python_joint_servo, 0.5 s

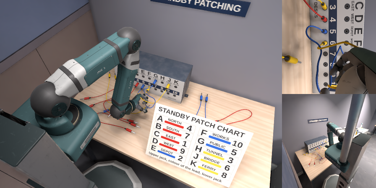R joints 20 76 129 -89 -51, 449 -160 94, 36 -63 -68, 93 32 19, 19, tips 17 24 106, 17 72 108, 6 44 74. Torso joints 792. Base. Camera -150 -433 963, 58 30 -76, 42 -91 -5
arm.servo_j([0.351, 1.322, 2.251, -1.556, -0.894])
arm.gripper.move(0.019)
arm.move_thumb(0.017, 0.024, 0.106)
arm.move_index(0.017, 0.072, 0.108)
arm.move_middle(0.006, 0.044, 0.074)
torso.move(0.792)
base.move(0.000, 0.000, 0.000)

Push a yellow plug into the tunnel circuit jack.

arm.servo_j([0.340, 1.343, 2.049, -1.288, -1.047])
arm.gripper.move(0.018)
arm.move_index(0.017, 0.070, 0.108)
arm.move_middle(0.006, 0.043, 0.074)
